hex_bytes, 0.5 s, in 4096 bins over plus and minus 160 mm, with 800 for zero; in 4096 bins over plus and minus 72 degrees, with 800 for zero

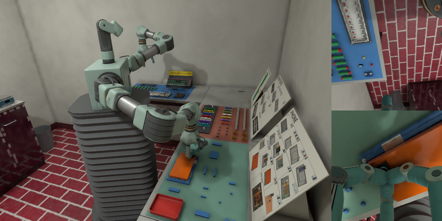R 84 623 813, 0 100 0, -99 0 -15, 0, tips 0 -7 131, 7 3 131, -5 3 131. L -192 328 1657, 0 100 0, 4 0 -100, 142, tips 0 82 147, 71 -41 147, -71 -41 147. Base. Camera 1450, -3 42 91, 100 6 0

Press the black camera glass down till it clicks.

8047F56E9800800800FFF80080080080080080080080080080A80C7FC800800800000800800800800800800800800800800800800
